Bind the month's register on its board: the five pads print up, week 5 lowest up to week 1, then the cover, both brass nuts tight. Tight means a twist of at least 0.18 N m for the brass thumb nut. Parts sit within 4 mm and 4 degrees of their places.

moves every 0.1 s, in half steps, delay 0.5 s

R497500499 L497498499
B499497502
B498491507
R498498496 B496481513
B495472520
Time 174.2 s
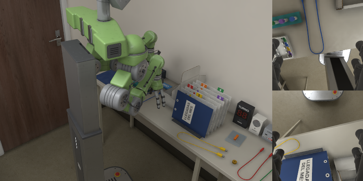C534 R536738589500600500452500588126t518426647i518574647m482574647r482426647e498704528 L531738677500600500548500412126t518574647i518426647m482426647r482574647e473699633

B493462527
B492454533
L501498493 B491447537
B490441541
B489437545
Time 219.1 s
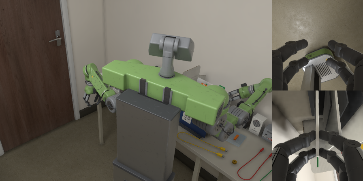C534 R659742609443565551425486435000t518493646i518507646m482507646r482492646e639719527 L436774626500600500587500550033t518525647i518475647m482475647r482525647e480729566

R522384490507502506500
R518384487506504508500
R514390482503506507500
R507396472502510508500
R500402462501516511500
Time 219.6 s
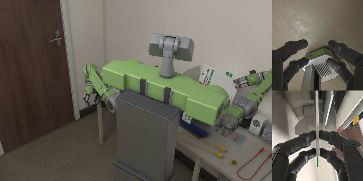C534 R664714608441561554426486435000t518493645i518507646m482507646r482492646e645700528 L436774626500600500587500550033t518525647i518475647m482475647r482525647e480730566

R490410454498522514500
R480418448497524517500
R470430450496526520500
R459444460495526522500
R447460476498524525500
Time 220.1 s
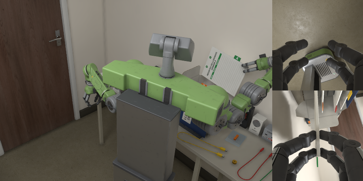C534 R668686604441556558423483439000t518493645i518507646m482507646r482492646e648681525 L436774626500600500587500550033t518525647i518475647m482475647r482525647e480730566

R436476490501522526500
R423494505503520530500t500524486r500535476
R412506519504520533500
R402518530507518534500
R396524537510516535500
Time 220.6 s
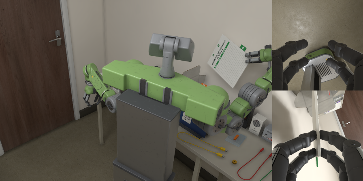C534 R663669594448552568415470457000t518494645i518508646m482507646r482492646e643681517 L436774626500600500587500550033t518525647i518475647m482475647r482525647e480730566

R395528540510516535500
R395530540510516535500
R392530539510516535500i500463474m500463473
R392530539510516535500
R394528538510518535500
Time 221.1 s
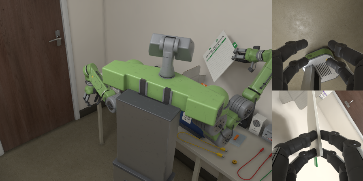C534 R640668598451536579420447474000t519494645i518508646m482507646r482493645e627702514 L436774626500600500587500550033t518525647i518475647m482475647r482525647e480730566

R395528540510518535500
R395528540512518534500
R395528540512516534500
R394528538512516534500t500522487m500462472r500534477
R394528538509518533500
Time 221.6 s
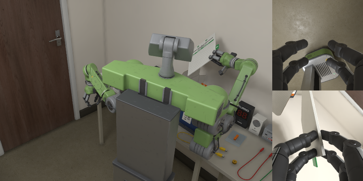C534 R613676610456516588436426482000t519494645i518508646m482507647r482493645e607723511 L436774626500600500587500550033t518525647i518475647m482475647r482525647e480730566

R397532539509518533500
R401536538511518533500
R405544533510516531500
R414554529509516529500
R424566522507514525500
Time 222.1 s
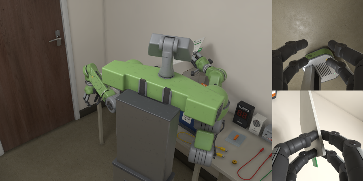C534 R589682620467500594456412484000t519494645i518508647m482508647r482493645e593733506 L436774626500600500587500550033t518525647i518475647m482475647r482525647e480730566

R435576517508514523500t500522488i500462473m500461471
R446586512507514519500
R455596508506512517500
R463604502505512515500
R468608502507512514500
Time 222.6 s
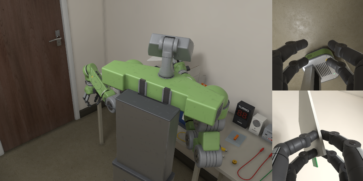C534 R563694630486487598482403484000t519494645i518509647m482508647r482493645e581740502 L436774626500600500587500550033t518525647i518475647m482475647r482525647e480730566

R468608502507512514500
R468606502505512515500
R470604501504512514500i500461471r500533478
R471598500504512514500
R473584499503510512500
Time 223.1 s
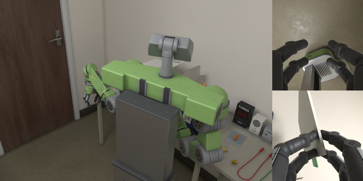C534 R550719633499483599495402483000t519494645i518509647m482508647r482493645e576755503 L436774626500600500587500550033t518525647i518475647m482475647r482525647e480730566

R479568499504508509500
R486548498503504507500
R490530498503502505500
R496514497
hold
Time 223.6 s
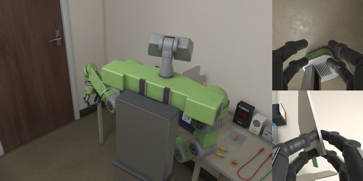C534 R543743634511481598505402481000t519494645i518508647m482508647r482493645e572762504 L436774626500600500587500550033t518525647i518475647m482475647r482525647e480730566

hold
hold
hold
Rt500521489m500461470r500532479
hold
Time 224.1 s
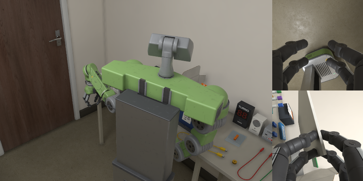C534 R539756634516481597510403480000t519494645i518508647m482508647r482493645e569763507 L436774626500600500587500550033t518525647i518475647m482475647r482525647e480730565

hold
hold
B500501500
B501506500
B503512500
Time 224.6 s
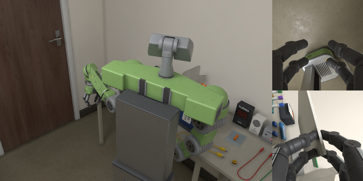C534 R539756634516482597510403480000t519494645i518508647m482508647r482493645e569763507 L436774626500600500587500550033t518525647i518475647m482475647r482525647e480729566

R497496499 B505519500
Ri500461470r500532480 B507525500
B509532500
B510538500
Rm500460469 B511543500
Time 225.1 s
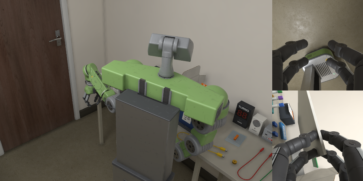C534 R539755635516481597510403480000t519494645i518508647m482508647r482493645e567763509 L435773627500600500587500550033t518525647i518475647m482475647r482525647e479730567

B512547500
B513551500
B514555500
B515558500
B516560500
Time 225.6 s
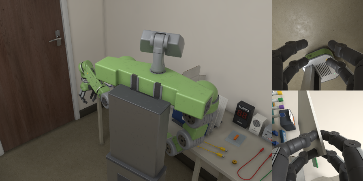C534 R528755647516482597510403480000t519494645i518508647m482508647r482493645e555763522 L425774639500600500587500550033t518525647i518475647m482475647r482525647e467730580

B516562500
B516563500
B516563500
B516562500
B516561500
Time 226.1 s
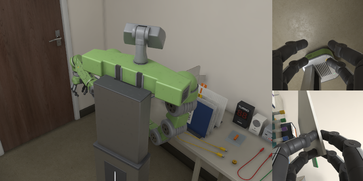C534 R511755666516482597510403480000t519494645i518508647m482508647r482493645e540763539 L408774658500600500587500550033t518525647i518475647m482475647r482525647e452730597

Rt500520489i500460469m500460468r501531481 B515559500
B514556501
B513552501
B513548500
B512544500
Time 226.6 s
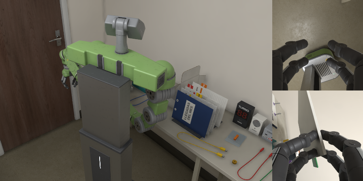C534 R489755691516482597510403480000t519494645i518508647m482508647r482493645e519763563 L386774683500600500587500550033t518525647i518475647m482475647r482525647e430729622

B510539500
B509534500
B507528500
B506521500
B503514500
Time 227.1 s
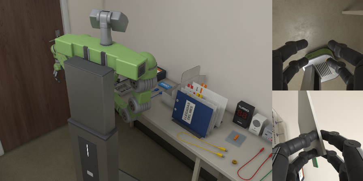C534 R470755713516482597510403480000t518494645i518508647m482508647r482493645e499763585 L366774705500600500587500550033t518525647i518475647m482475647r482525647e411729644

B502508500
hold
hold
hold
hold
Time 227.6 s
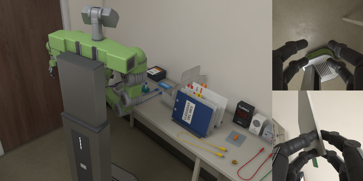C534 R458756726516482597510402480000t518494645i518508647m482508647r482493645e488763598 L355774717500600500587500550033t518525647i518475647m482475647r482525647e400729656

Rt499520490i501460468m501460467r501531482
hold
hold
hold
hold
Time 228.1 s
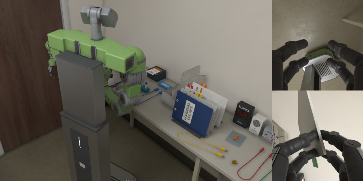C534 R457755727516481597510403480000t518494645i518508647m482508647r482493645e487763599 L354774718500600500587500550033t518525647i518475647m482475647r482525647e398729658

R500506496
R502516495
R504532494504498498500
R504544494
R505556491504496500500
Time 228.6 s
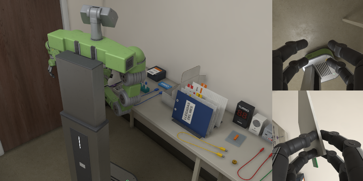C534 R457755727516482597510403480000t518493646i518508647m482508647r482493645e487763599 L354774719500600500587500550033t518525647i518475647m482475647r482525647e398729658

R505556491
R505550491
R503540492504498498500
R503526492
R504514494
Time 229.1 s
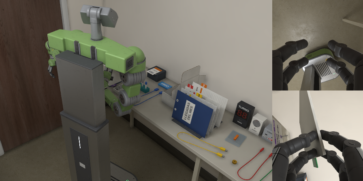C534 R458764726515481597510403479000t518493646i518508647m482508647r482493645e487764599 L354774719500600500587500550033t518525647i518475647m482475647r482525647e398729658

R503504496503500501500t500520490i500460467m500459467
hold
hold
hold
hold
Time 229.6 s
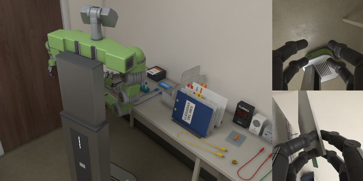C534 R458774725512480597510403478000t518493646i518508647m482508647r482493645e487764600 L354774719500600500587500550033t518525647i518475647m482475647r482525647e398730658

R501498497
R501500497
R499500498500500500500
hold
hold
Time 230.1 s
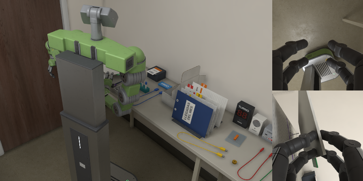C534 R459775725513480597511403478000t518493646i518508646m482507647r482493645e487764600 L354774719500600500587500550033t518525647i518475647m482475647r482525647e398729658

hold
R501498497m500459466r500530483
hold
R502500495504498498500
R502502495
